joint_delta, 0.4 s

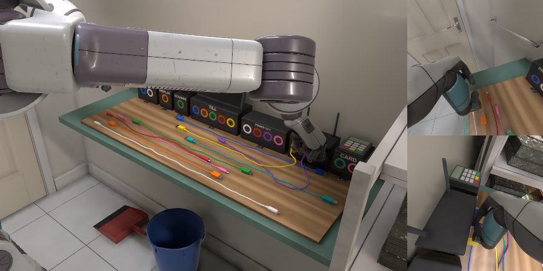R joints 92 48 -112 77 -116 72 -35, 768 -450 54, 25 18 -95, -14 -96 -22, 0, tips 19 45 133, 27 68 136, 9 56 79. L joints 109 50 -128 122 -123 96 -2, 557 330 150, 28 4 -96, 9 -100 -2, 11, tips 24 -36 133, 26 -81 135, 8 -54 93. Torso joints 557. Base. Camera -223 -839 730, 66 55 -51, 64 -77 0

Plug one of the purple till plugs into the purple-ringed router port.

R497490502483504497492500t509525485i506476483m500500499 L498498500496501498498499t500499499i500500500m500500500 B500500500
